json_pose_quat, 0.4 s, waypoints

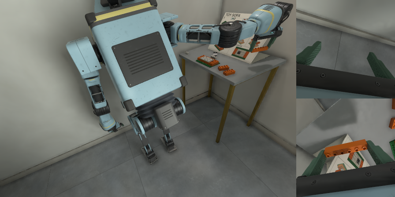R -196 -744 843, 19 -8 -98, 40 92 1, 94. L 291 286 236, 49 -22 -84, -8 -97 21, 110. Base. Camera -682 204 1251, 74 -23 -63, -43 -89 -18
{"right": {"position": [-0.196, -0.744, 0.843], "rotation": [0.100, 0.201, 0.974, -0.018], "gripper": 0.094}, "left": {"position": [0.291, 0.286, 0.236], "rotation": [0.115, 0.959, -0.010, 0.258], "gripper": 0.110}, "base": [0.000, 0.000, 0.000]}

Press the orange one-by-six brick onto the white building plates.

{"right": {"position": [-0.117, -0.659, 0.855], "rotation": [0.155, 0.404, 0.901, -0.033], "gripper": 0.084}}
